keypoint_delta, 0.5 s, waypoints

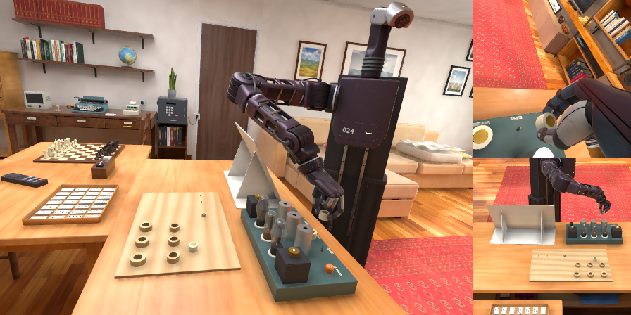R 253 303 594, 0 100 0, 84 0 -54, 17, tips 12 23 104, 20 53 105, 5 53 105, -8 36 47, -18 35 43. Base. Camera 1259, 2 28 96, 100 -8 0

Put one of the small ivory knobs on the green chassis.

R513558498512500491488500509t502515495i499492498m500493497r500500500l501499501 B500500500
